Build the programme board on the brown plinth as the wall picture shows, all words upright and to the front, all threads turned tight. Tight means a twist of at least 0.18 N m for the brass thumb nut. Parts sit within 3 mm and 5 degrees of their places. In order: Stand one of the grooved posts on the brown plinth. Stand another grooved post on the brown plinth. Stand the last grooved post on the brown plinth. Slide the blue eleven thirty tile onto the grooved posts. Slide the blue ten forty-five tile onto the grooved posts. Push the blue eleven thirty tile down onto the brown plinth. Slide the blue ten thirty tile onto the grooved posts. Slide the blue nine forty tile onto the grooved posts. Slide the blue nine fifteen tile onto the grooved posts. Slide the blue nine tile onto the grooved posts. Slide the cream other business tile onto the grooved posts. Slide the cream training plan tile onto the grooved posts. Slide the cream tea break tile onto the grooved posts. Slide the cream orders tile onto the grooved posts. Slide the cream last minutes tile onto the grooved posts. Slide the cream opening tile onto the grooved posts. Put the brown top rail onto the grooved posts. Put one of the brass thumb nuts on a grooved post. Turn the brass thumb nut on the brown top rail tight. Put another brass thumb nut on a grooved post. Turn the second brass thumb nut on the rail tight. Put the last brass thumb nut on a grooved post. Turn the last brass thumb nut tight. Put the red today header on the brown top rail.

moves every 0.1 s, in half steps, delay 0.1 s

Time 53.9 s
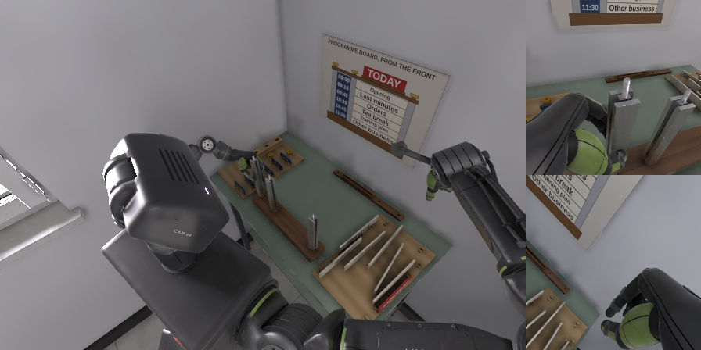C547 R582647353499600499565501576000t515537624i516556626m506544574r490540566l478539560e562594257 L469699426537576447418500442018t515469624i523437625m506437625r490457556l478458551e370675396

L500506498
L500512498500500498500
L498520498
L498524498
L500522498
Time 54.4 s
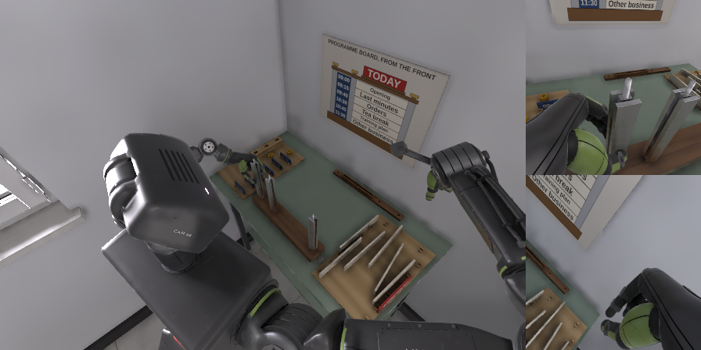C547 R582647353499600499565501576000t515537624i516556626m506544574r490540566l478539560e562594257 L469704426537576447418500443018t515469624i523437625m506437625r490457556l478458551e370677394

L500518498
L498510498
hold
hold
L500500498t500491498i500505499m500504499
Lt500497500i500502500m500501500
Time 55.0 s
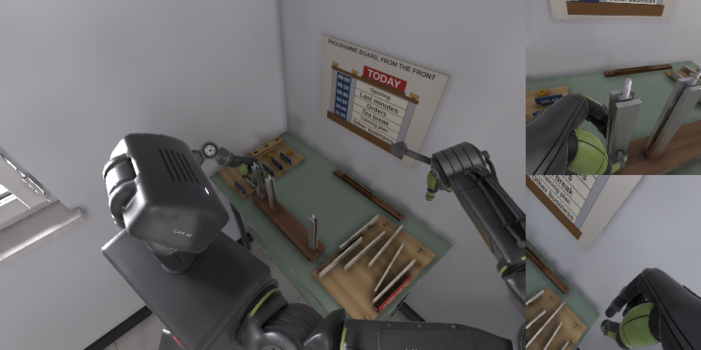C547 R582647353499600499565501576000t515537624i516556626m506544574r490540566l478539560e562594257 L469706426537576447418500443018t515469624i523437625m506437625r490457556l478458551e371678394

Lt500501500i500499500m500499500
Lt500503500i500497500m500497500
Lt500505500i500495500m500495500
Lt500508500i500492500m500493500r500502504l501502502
Lt500506500i500495500r500501503l500501503
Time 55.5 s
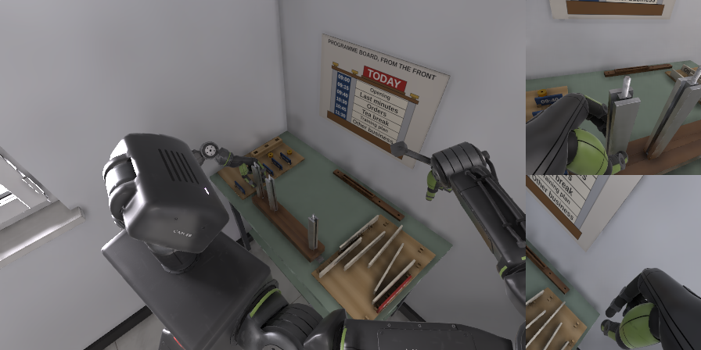C547 R582647353499600499565501576000t515537624i516556626m506544574r490540566l478539560e562594258 L469707426537576447418500443026t515473624i523432625m506432625r490457556l478458551e371678394

Lr500502507l501502505
Lr500500504l500501503
Li501500500r500500504
R498496498 L498496500r500500502l500500502
R494484499e502504502 L491490511r500500502
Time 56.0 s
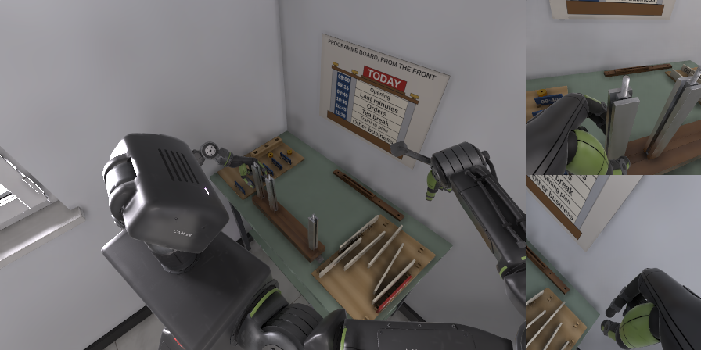C547 R582647353499600499565501576000t515537624i516556626m506544574r490540566l478539560e562594257 L469707426537576447418500443035t515478624i524428625m506428625r490459564l478460556e371678394

R488472501e504508504 L482482524r500500502
R469474509498498498500e505506512 L471474537l500500502
R445482517495494494500e502496524 L467470548502500502500t500495500i500506500m500505500r500501501
R416500528491486489500e496478541 L469470555515498507500t500499500i500501500m500501500
R397518536486478481500e488462561 L478478560527498513500t501494499i499502499m500502499r500500499l501500499
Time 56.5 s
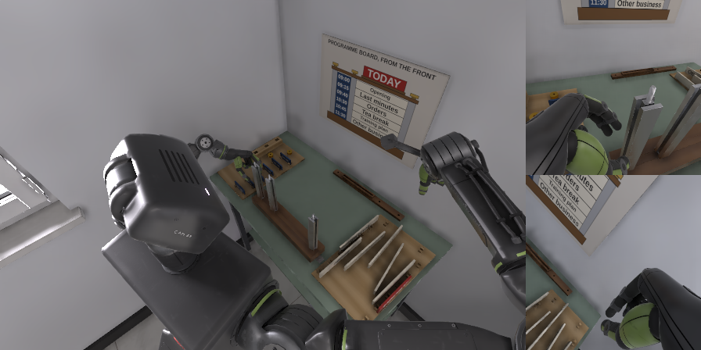C547 R574642356502600497562501578000t515537624i516556626m506544574r490540566l478539560e562593262 L463701436537578448418500442031t515476624i524431625m506430625r490459566l478461559e370673397

R385532539483470472500e480454580 L495496567538496522500t500496500i500505500m500504500r499500500l501500500
R383540540481464466500e471454597 L511514571547494526500i500504500r500500501
R385546539482460462500e461458610 L522538562551494527500t500498501
R385548537484460459500e450462620 L529556547551494527500t500497500i500504500m500504500
R385548535488458459500e436470629 L525564528543496524500t500496500m500504500
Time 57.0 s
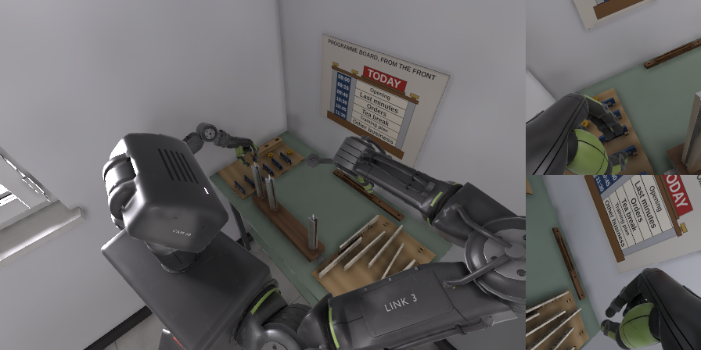C547 R541654368539591487531501595000t515537624i516556626m506544574r490540566l478539560e553581290 L464708456516598489420506441021t515471624i524436625m506435625r490460566l479461559e377671403

R385550533492458457500e425482632 L517566512532498517500t500499500i500499500m501500500
R387552533494458456500e427514636 L508558503519498510500t500495499i499501500m500502500r500500498l500500499
R389552533498458456500e437552637 L504542498t500498500i500502500r499500500l500500501
R389550533502458456500e429566632 L502520496t500497499r500500499l500501500
R391552533506458455500e424588622 L502506496502500500500t500496499i500503499m500502499r500500497l500500498
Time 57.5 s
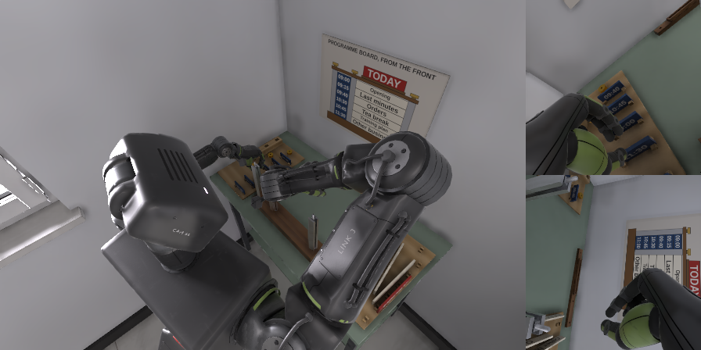C547 R514666378572569503496500600000t515537624i516556626m506544574r490540566l478539560e533587326 L466722459507600504420508441013t515467624i524438625m506438625r490460566l479461559e380676401

R391552535508458457500e428608606 Lt500499500i500501500m500501500r501500500l501500500
R393550535512458459500e430618587 Lt500497499i500501499m500502499r500500499l500500499
R397548536516458458500e428618569 Lt500498500i500501500r500499498l500499498
R397550540518458458500e433620551 Lt500503501i500499501m500499501r499500501l500500501
R400550548520458462500e459644530
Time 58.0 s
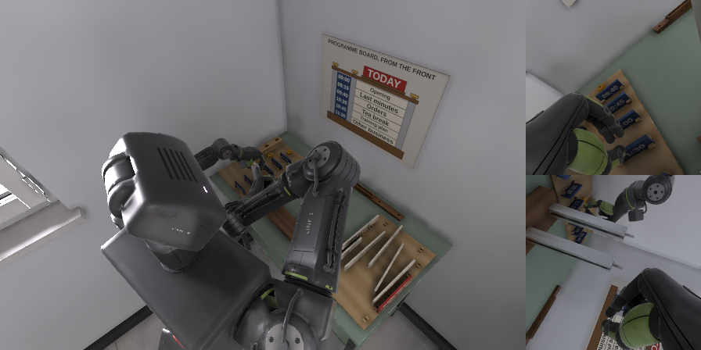C547 R485678390585534540458500591000t515537624i516556626m506544574r490540566l478539560e514618349 L466722459507600505420509441008t515463623i524441625m506441624r490459563l479460557e380676401

R407550551521462468500e486664505 Ll500500502
R427544555518472476500e495648488 Lr500500501l500500501
R450540559512480483500e492616481
R482534558507488489500e504578480
R511528553503492494500e518554478
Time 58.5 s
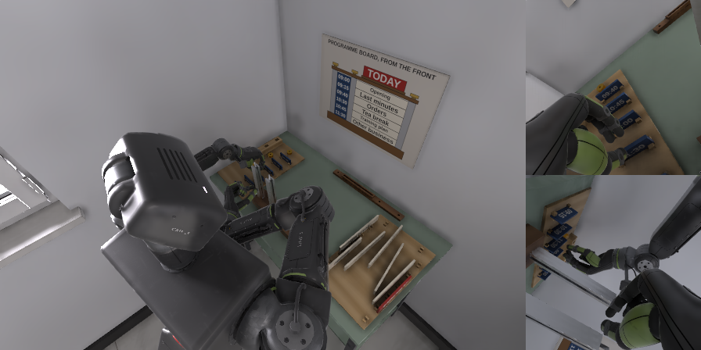C547 R464690406577507564436500577000t515537624i516556626m506544574r490540566l478539560e510653347 L466722459507600505420509441013t515467624i524439626m506439626r490460566l479461560e380677401

R528520539e528538479
R535514527e528528481
R525506514e519516488
hold
hold
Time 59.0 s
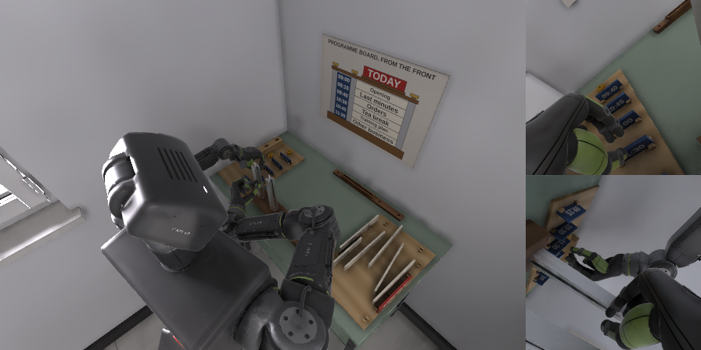C547 R469694414575505566434500575000t515537624i516556626m506544574r490540566l478539560e515659343 L466722459507600505420509441013t515467624i524439626m506439626r490460566l479461560e380677401

hold
hold
hold
R504498498 L502496498
hold
hold
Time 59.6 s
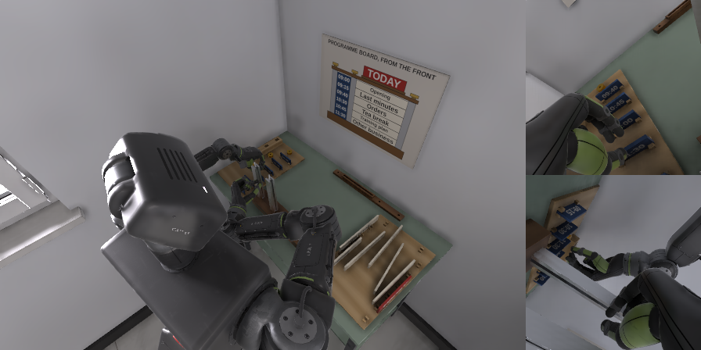C547 R469694414575505566434500575000t515537624i516556626m506544574r490540566l478539560e515659343 L466722459507600505420509441013t515467624i524439626m506439626r490460566l479461560e380677401

hold
L502516496
L500534496
L500538496
L500530496
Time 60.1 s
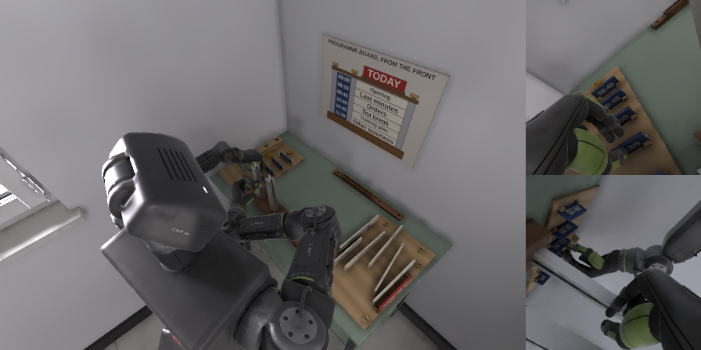C547 R469694414575505566434500575000t515537624i516556626m506544574r490540566l478539560e515659343 L466728459507600505420509441013t515467624i524439626m506439626r490460566l479461560e381679399

L500516496
hold
hold
Lt500495500i500506500m500506500
hold
Lt500495500i500507499m500506499
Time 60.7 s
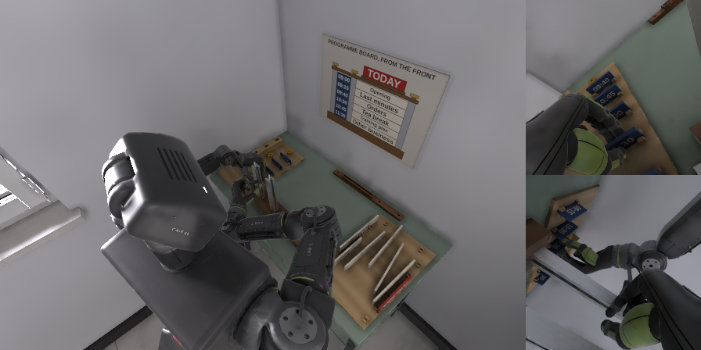C547 R469694414575505566434500575000t515537624i516556626m506544574r490540566l478539560e515659343 L466730458507600505420509441006t515464624i524443626m506443626r490460566l479461560e382680399

Lt500495500i500506499m500506499
Lt500498499i500502499m500502499
Lt501493497i499503498m500502498r500500499l500500499
Lt501488496i498505498m500504498r500500497l501500497
Lt501488496m500504498
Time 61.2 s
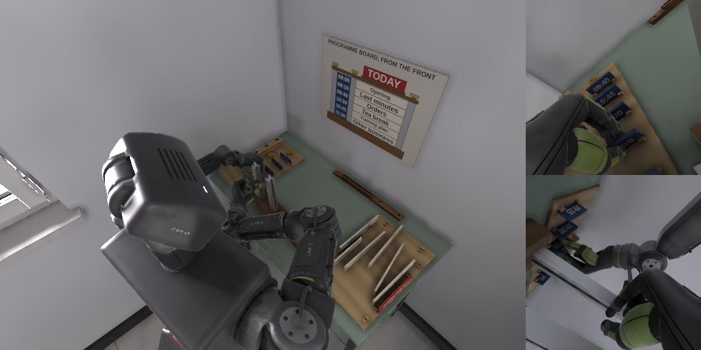C547 R469694414575505566434500575000t515537624i516556626m506544574r490540566l478539560e515659343 L466730458507600505420509441002t515462624i524445625m506445625r490460565l479461558e382680399

Lm500505498r500500497l501499497
Li499507497r500500497l501500498
Ll500500498
Li499506498r500500497l500500498
hold
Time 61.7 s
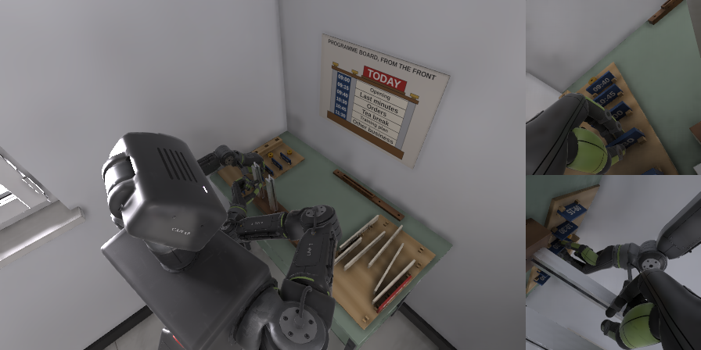C547 R469694414575505566434500575000t515537624i516556626m506544574r490540566l478539560e515659343 L466730458507600505420509441002t515462624i524445626m507445625r490460560l479460554e382680399

L500494498r500499497l500499498
R504498500 L500482498
R508496503e509510493 L502464498
R515494509500498500500e515512490 L502438498r500499498l500499498
R519494510e517508490 L503416494
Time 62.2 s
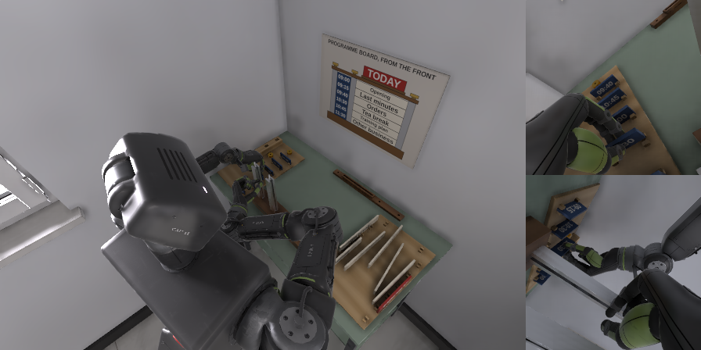C547 R471693415575505566434500575000t515537624i516556626m506544574r490540566l478539560e517661341 L466723459507600505420509441002t515462624i524446626m507445625r490459557l478459552e381677400

R517494508500498502500e513508491 L514396483498500502500
R513496505e509510491 L525388469496500504500r499498499
L531388451495500507500
L534394436491500511500
L531398427489500513500
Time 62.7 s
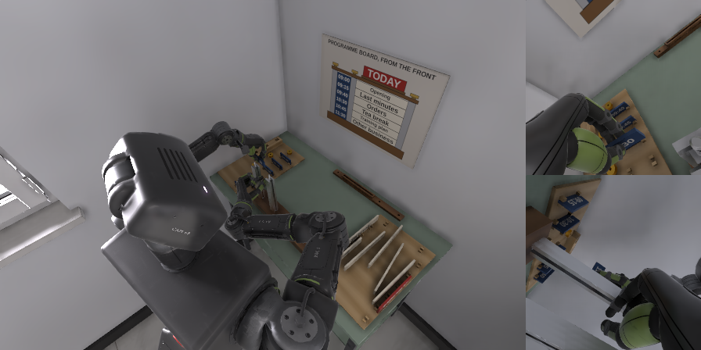C547 R473693417574506567433500574000t515537624i516556626m506544574r490540566l478539560e520662340 L473695449502600501420502440002t515462624i524446626m507445625r490457556l478458551e385670408

L526402419489502513500
L519410412491502513500
L513416408491500513500
L506430415493500511500e539462526
L503450425495502507500e516456523
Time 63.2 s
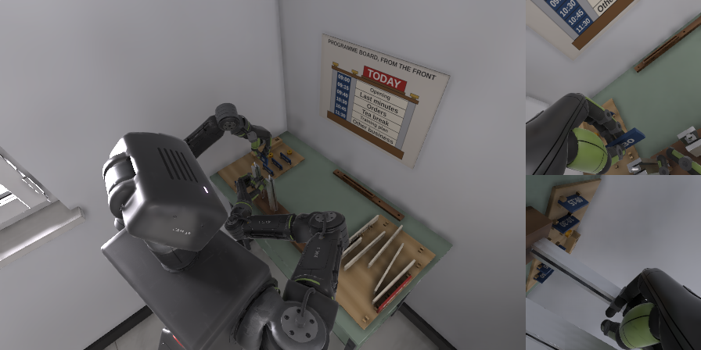C547 R473693417574506567433500574000t515537624i516556626m506544574r490540566l478539560e520662340 L477672426491599493420489441002t515462624i524446626m507445625r490457556l478458551e398662415

L498478444494500505500e498460516
L498502462496500502500e485474508
L500522480e478490500
L501528492e480500496
L500518498
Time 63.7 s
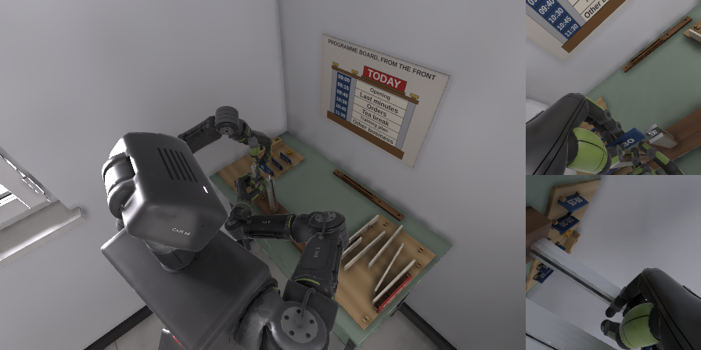C547 R473693417574506567433500574000t515537624i516556626m506544574r490540566l478539560e520662340 L476674418489599491420486442002t515462624i524446626m507445625r490457556l478458551e395656417

L500504498
hold
Lt502490497
L502498496
L502504496502498504500
L504508496505496508500
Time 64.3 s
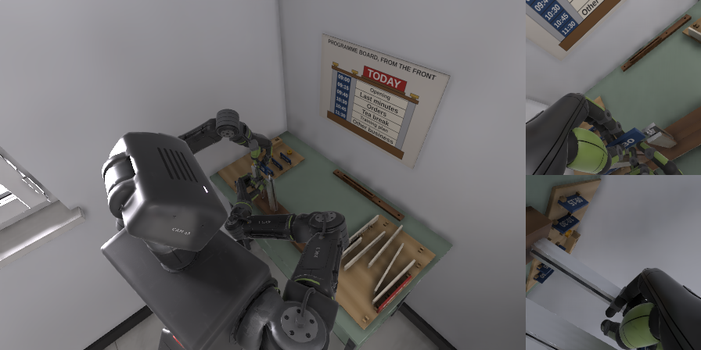C547 R473693417574506567433500574000t515537624i516556626m506544574r490540566l478539560e520662340 L476674418489599491420486442002t516462624i524446626m507445625r490457556l478458551e395657417

L506508497505496508500
L504508496505496508500
L502506496
L502506496
L502504498500496500500
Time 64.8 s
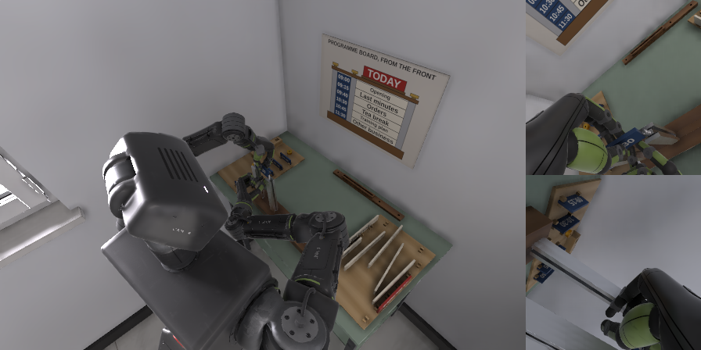C547 R473693417574506567433500574000t515537624i516556626m506544574r490540566l478539560e520662340 L477677417484598494423483439002t516462624i524446626m507445625r490457556l478458551e398657417

L504502498500492500500
L504502498498492498500
L502502498496498496500
L500500500497506494500
L498500498499510494500
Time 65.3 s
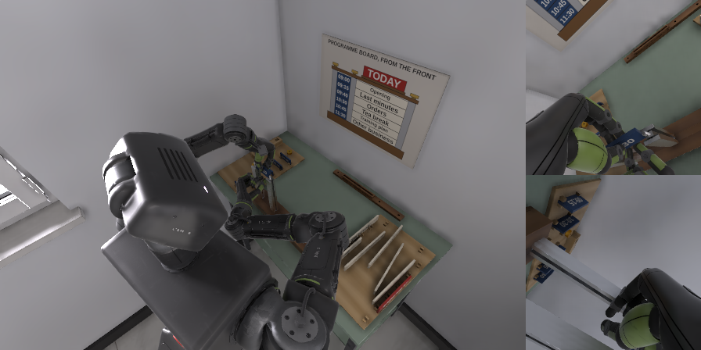C547 R473693417574506567433500574000t515537624i516556626m506544574r490540566l478539560e520662340 L478679418485599491425483436002t516462624i524446626m507445625r490457556l478458551e398658417

L496500496505506487500
L493502495510502479500
L491504493514500477500
L489508491514500481500
L493514493509500487500
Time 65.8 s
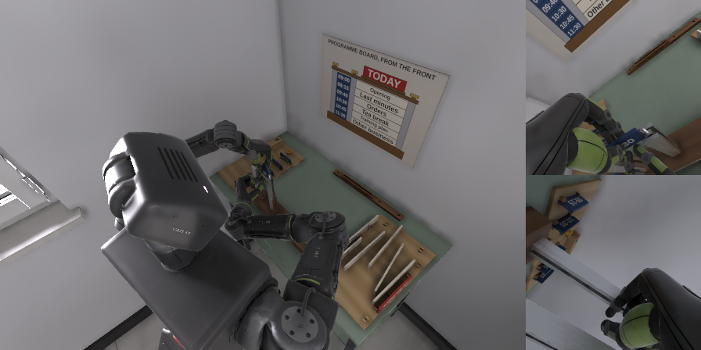C547 R473693417574506567433500574000t515537624i516556626m506544574r490540566l478539560e520662340 L476680417501600499421500439002t516462624i524446626m507445625r490457556l478458551e386660413

R502498498 L497522494503500494500
L500520496502500498500
L502514498
L500508498
L500504496
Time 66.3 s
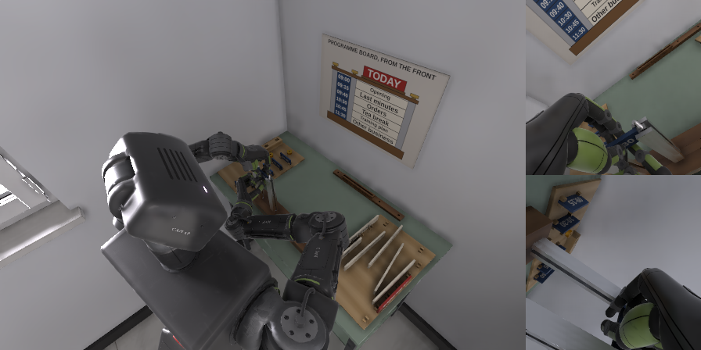C547 R474693417574506567433500574000t515537624i516556626m506544574r490540566l478539560e520662340 L476685417505600502421505439002t516462624i524446626m507445625r490457556l478458551e382661411

Lt502489496
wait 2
Lt501495498i499503499m499503499
Lt500500501i500501500m500501500
Lt500502500i500498500m500498500
Lt500504500i500496500m501496500
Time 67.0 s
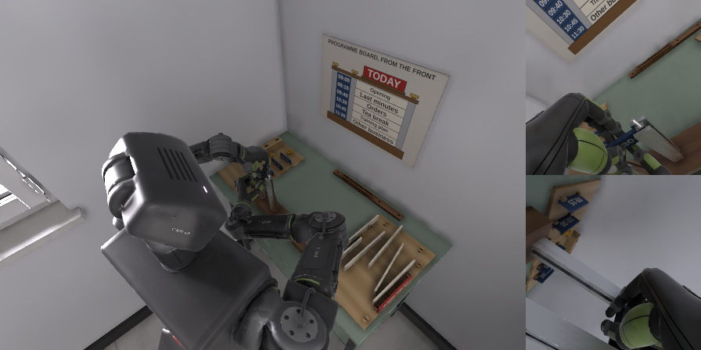C547 R473693417574506567433500574000t515537624i516556626m506544574r490540566l478539560e520662340 L476685417505600502421505439004t516464625i524445626m507445626r490457556l478458551e382662411

Lt500506499i501491499m500492499r500501502l500501501
Li500493500m500494500r501504503l501503503
Lt500502500i499496500m499497500r500501505l501502505
Lr500501503
L500490498r500499505
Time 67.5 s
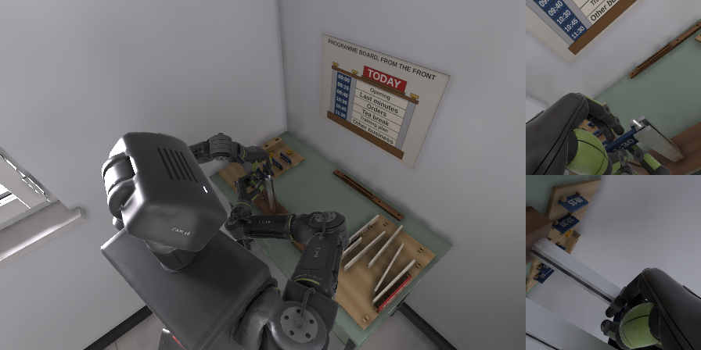C547 R473693417574506567433500574000t515537624i516556626m506544574r490540566l478539560e520662340 L476685417505600502421505439017t515469624i524437626m506438625r490459560l478461555e382662411

L500474498l500500502
L504464502r500499503
L513466505r500500502l500500502
L522476524
Re498512496 L533490551l501500502
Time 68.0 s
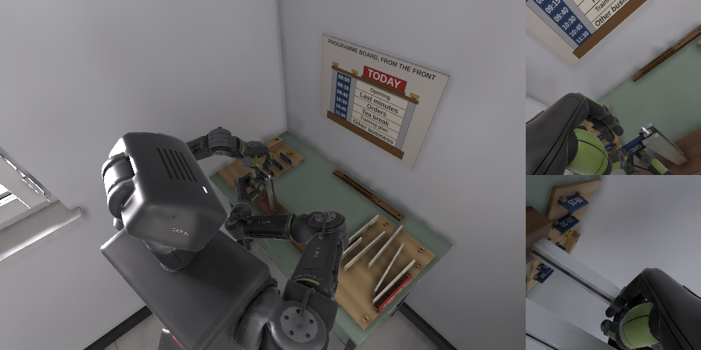C547 R473693417574506567433500574000t515537624i516556626m506544574r490540566l478539560e520662340 L478679418505600502421505439016t516469624i524437625m506438625r490459565l478461558e387660413

R500502498498500502500e501520490 L538506579t500498500i500502500m500501500r500501501
R502508498496500504500e501522488 L534522601502502498500t500495499i500503499m500503499r500501498l501500499
R500512496496500504500e499522488 L527534612t500498500i500502500m500501500r500501501l500500501
R500516496497500506500e499522488 L517544615t500496499i500502499m500502499r500500499l500500499
R500518496495500507500e499522488 L511554611504502498500t499502501i500500501m500500501r500500502l500500501
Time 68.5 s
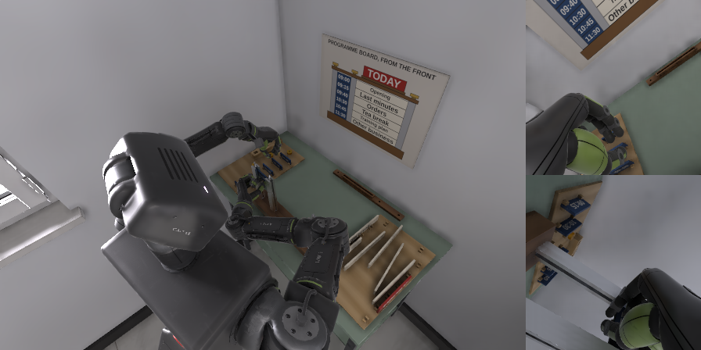C547 R473695417574510567433499574000t515537624i516556626m506544574r490540566l478539560e520668337 L486684444506600502420506440011t516466624i524440625m506440625r490460565l479461559e394661415

R502518498493500507500e499522488 L506564606i500499500r500500501
R500514498495500507500e499520488 L503578594504500498500
R500508498496500504500e497518488 L502592580
R500504498e497514492 L500600560504502498500
L498598536
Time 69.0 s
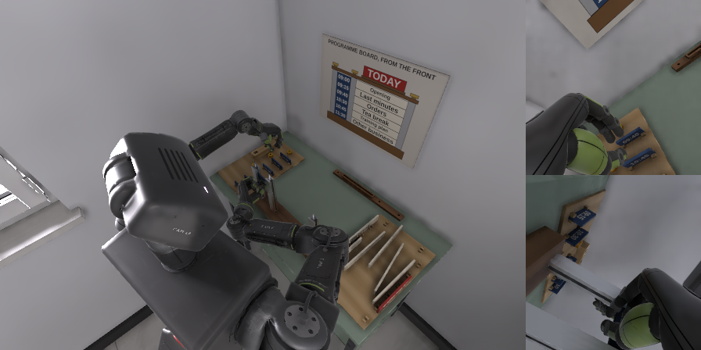C547 R473700417573517566433500575000t515537624i516556626m506544574r490540566l478539560e520673333 L487706470507600504420508440013t515467625i524439625m506440626r490460566l479461559e402666414

R502498496 L498584516
L498560504
L500534498
L500512496
hold
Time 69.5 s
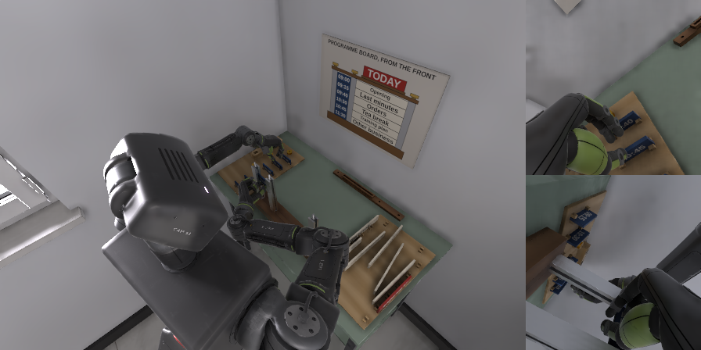C547 R474700417573517566433500575000t515537624i516556626m506544574r490540566l478539560e520673333 L487723474508600505420509441013t515467625i524439625m506440626r490460566l479461559e405671411

hold
hold
L500516498
L498536498500498500500
L500540496
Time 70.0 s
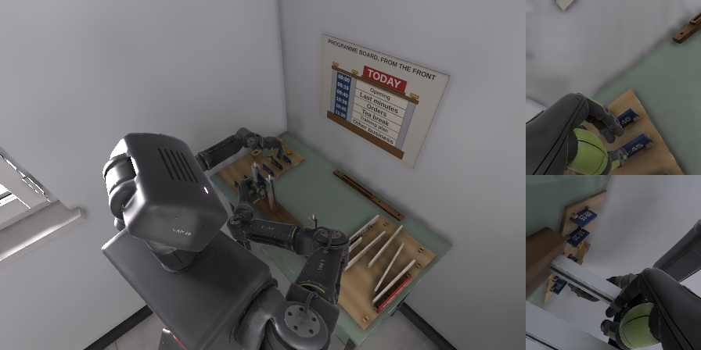C547 R474700417573517566433500575000t515537624i516556626m506544574r490540566l478539560e520673333 L487727474508600505420509441013t515467625i524439625m506440626r490460566l479461559e406672411

L500528496
L500514496
hold
hold
Lt500494499i500504500m500506499
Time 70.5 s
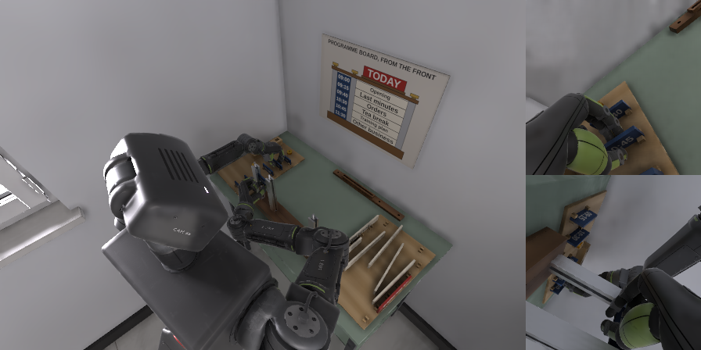C547 R474700417573517566433500575000t515537624i516556626m506544574r490540566l478539560e520673333 L487731474508600505420509440013t515467625i524439625m506440626r490460566l479461559e407674410

hold
Lt500494500i500504500m500506500
Lt500498500i500504500m500500501
Lt500501500i500504500m500499500
Li500505500
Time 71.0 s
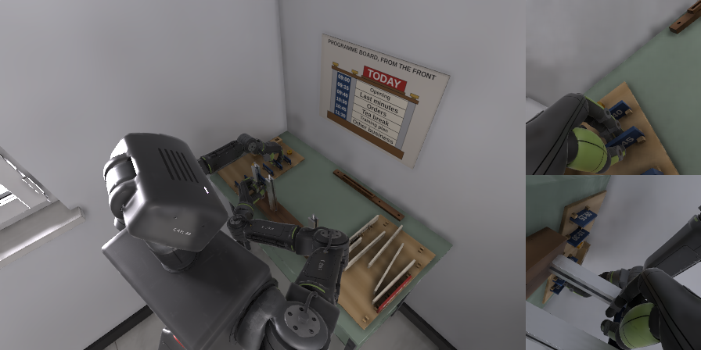C547 R474700417573517566433500575000t515537624i516556626m506544574r490540566l478539560e520673333 L487731474508600505420509440004t515463625i524444626m506444626r490460566l479461559e407674410

Lt501495498i500501499m500504498
Lt501489497i499502499m500506498r500500498l500500498
Lt501485496i499503498m499507498r500500497l501500497
Lt501487496i499505498r500500497
Lm499507497r500500497l501499497
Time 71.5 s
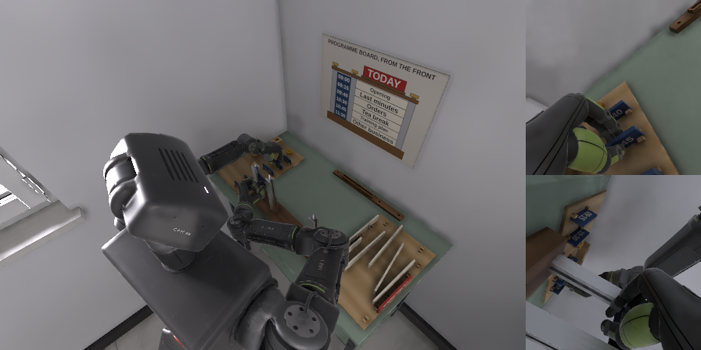C547 R474700417573517566433500575000t515537624i516556626m506544574r490540566l478539560e520673333 L487731474508600505420509440002t515461624i524444625m506445626r490460563l479461557e407674410

Lt501489496r500500497
Lr500500497l500500498
Lr500500497l500500498
hold
L500494498r500499497l500499498
L500480498
L500460496
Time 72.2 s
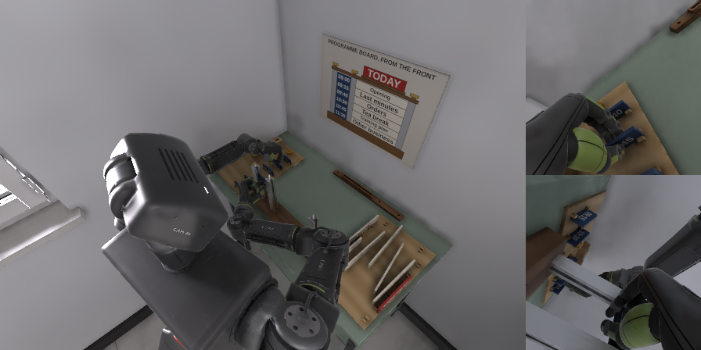C547 R474700417573517566433500575000t515537624i516556626m506544574r490540566l478539560e520673333 L487731474507600505420509440002t515461624i524445625m506445626r490460558l479460553e407674410

L499432494r499499499l500499499
L499410488500500502500e480466518
L497396466496500504500
L492388440495500507500r500498499
L490392421493502509500
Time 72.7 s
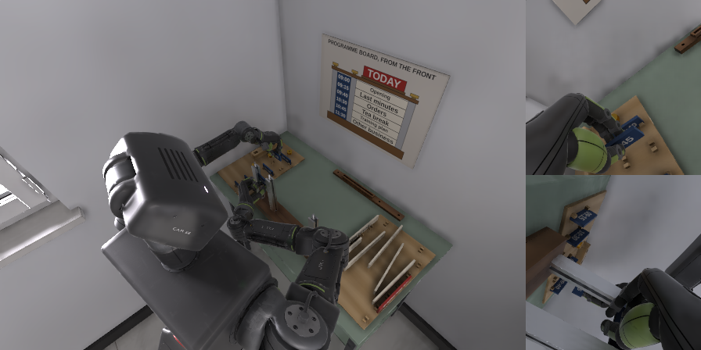C547 R474700417573517566433500575000t515537624i516556626m506544574r490540566l478539560e520673333 L486706467505600503420506440002t515461624i524445625m506445626r490458556l478459551e399666414

L487398409491500511500
L484406399491500511500
L481412393491500511500
L479420390489500513500
L481428387489500513500
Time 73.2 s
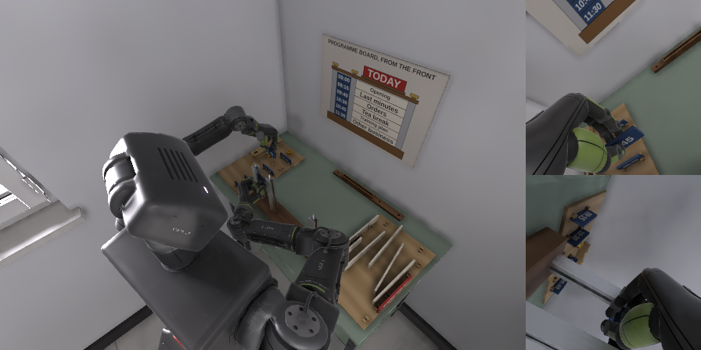C547 R474700417573517566433500575000t515537624i516556626m506544574r490540566l478539560e520673333 L482684444497600497420495440002t515461624i524445625m506445626r490457556l478459551e394658416

L481438391491500511500
L482452401493500509500
L485470427
L489490451
L495510474
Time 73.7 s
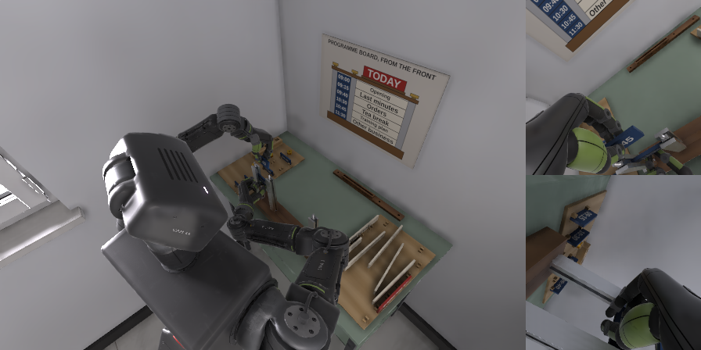C547 R474700417573517566433500575000t515537624i516556626m506544574r490540566l478539560e520673333 L477672420490599492421487440002t515461624i524445625m506445626r490457556l478459551e396655418

L501522490e490504497
L502518496
hold
Lt501490497m500508496
hold
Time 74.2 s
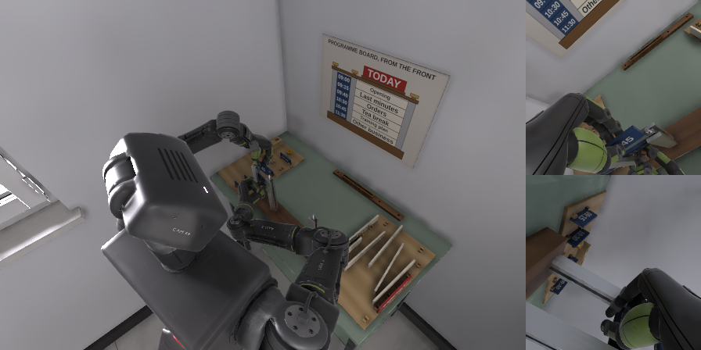C547 R473700417573517566433500575000t515537624i516556626m506544574r490540566l478539560e520673333 L476675418489599491421486441002t515461624i524445625m506445626r490457556l478459551e394656417

hold
L502500496502502504500
L502504496507504507500
L504506496509504507500
L503506494509504507500
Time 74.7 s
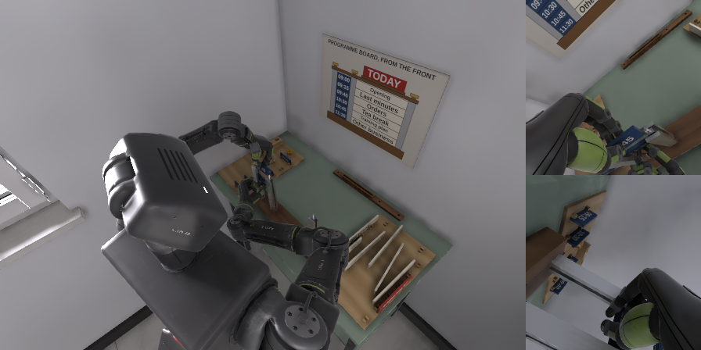C547 R474700417573517566433500575000t515537624i516556626m506544574r490540566l478539560e520673333 L476676418486599494420485442002t515462624i524445625m507446625r490457556l478459551e396656417

L502506496
L502506496
L502504496500496500500
L504502496500492500500
L504500498498494498500
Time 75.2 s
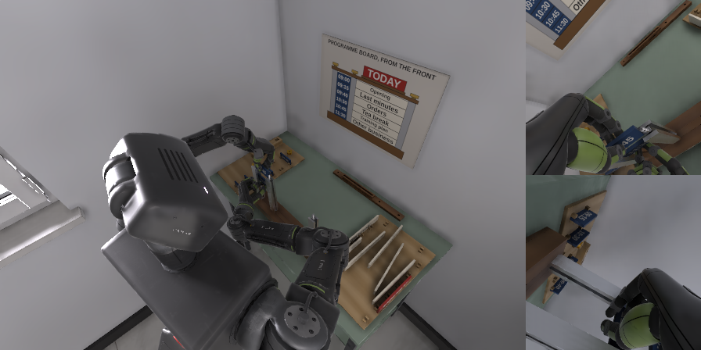C547 R474700417573517566433500575000t515537624i516556626m506544574r490540566l478539560e520673333 L477678417484599497421485441002t515462624i524445625m507446625r490457556l478459551e398657417

L502500500496498496500
L498500500496504496500
L498502498499508494500
L496502496505506485500
L493502495510502479500
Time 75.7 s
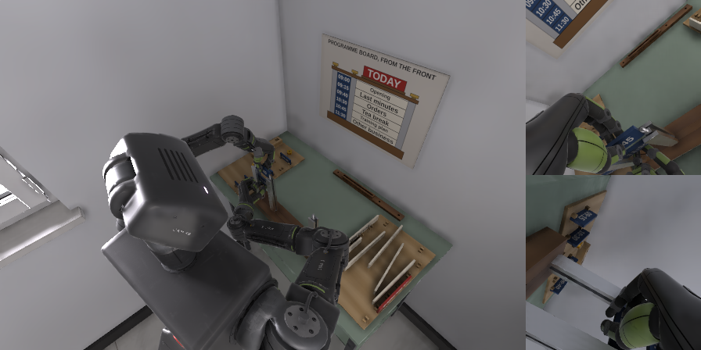C547 R474700417573517566433500575000t515537624i516556626m506544574r490540566l478539560e520673333 L477679417488599495419487443002t515462624i524445625m507446625r490457556l478459551e393658416

L491504493514500479500
L491508493514500481500
L493514493509500487500
L497520494505500493500
L500518498
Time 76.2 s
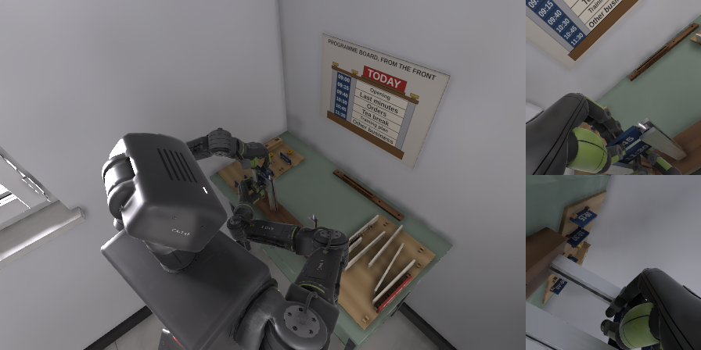C547 R473700417573517566433500575000t515537624i516556626m506544574r490540566l478539560e520673333 L476683417505600505418507443002t515462624i524445625m507446625r490457556l478459551e382660412

L502514498
L500508496
L500504496
hold
hold
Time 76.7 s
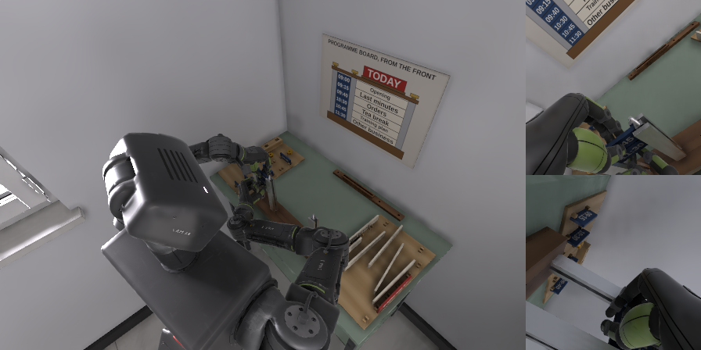C547 R474700417573517566433500575000t515537624i516556626m506544574r490540566l478539560e520673333 L476686417505600505418507443002t515462624i524445625m507446625r490457556l478459551e381660411

hold
Lt500494498i499502499m500503498
Lt500499500i500501500m500501500
Lt500502500i500498500m500498500
Lt500504500i500496500m500496500
Lt500506500i500493500m500492500r500501502l500501502
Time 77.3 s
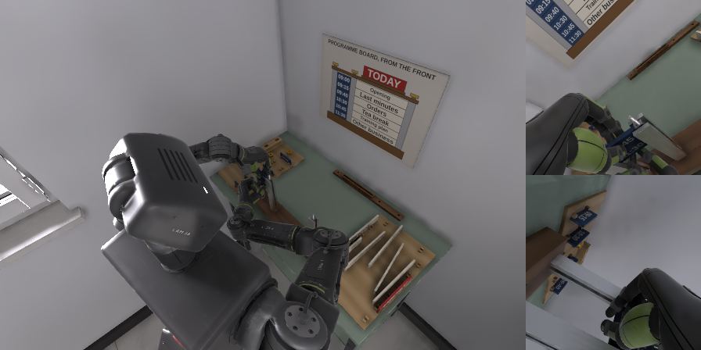C547 R474700417573517566433500575000t515537624i516556626m506544574r490540566l478539560e520673333 L476686417505600505418507443008t515465625i524442625m507443625r490457556l478459551e381660411

Lt500505500i500495500m500493500r500500504l500501504
Lm500496500r500501503l500501503
Lr500502506l501501505
L502488498
L502472498r500500503l501501504
